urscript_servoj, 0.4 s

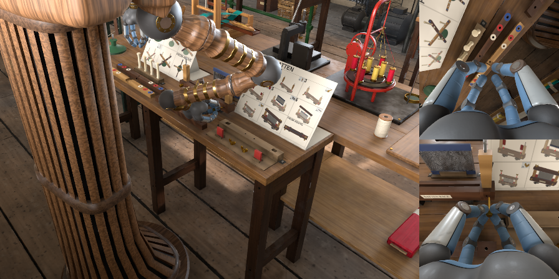R joints 29 62 -141 120 -12 -107 -98, 535 -90 928, 86 -14 -49, -46 -64 -62, 10, tips 0 -15 177, 15 0 178, 0 15 177, -14 -1 177. L joints 74 85 -101 110 82 -82 109, 595 449 1092, 0 0 -100, -30 -95 0, 23, tips 0 22 179, 21 0 178, 0 -21 178, -21 0 178. Torso joints 508. Base. Camera -671 -1019 1821, 64 51 -57, 63 -78 1
servoj([0.4985, 1.0799, -2.4574, 2.0903, -0.2090, -1.8655, -1.7087]) # right
rq_move(242) # right
set_thumb([0.000, -0.015, 0.177]) # right
set_index([0.015, 0.000, 0.178]) # right
set_middle([0.000, 0.015, 0.177]) # right
set_ring([-0.014, -0.001, 0.177]) # right
servoj([1.2987, 1.4909, -1.7544, 1.9271, 1.4258, -1.4268, 1.9101]) # left
rq_move(224) # left
set_thumb([0.000, 0.022, 0.179]) # left
set_index([0.021, 0.000, 0.178]) # left
set_middle([0.000, -0.021, 0.178]) # left
set_ring([-0.021, 0.000, 0.178]) # left
set_torso([0.508])
set_base([0.000, 0.000, 0.0000])

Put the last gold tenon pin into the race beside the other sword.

servoj([0.4829, 1.0642, -2.4481, 2.0522, -0.2051, -1.8480, -1.7067]) # right
rq_move(255) # right
set_thumb([0.000, 0.013, 0.158]) # right
set_index([-0.026, -0.004, 0.144]) # right
set_middle([-0.001, -0.024, 0.146]) # right
set_ring([0.025, 0.002, 0.145]) # right
set_thumb([0.000, 0.022, 0.178]) # left
set_index([0.021, 0.000, 0.179]) # left
set_middle([0.000, -0.022, 0.179]) # left
set_ring([-0.021, 0.000, 0.179]) # left
set_base([0.000, 0.000, 0.0002])
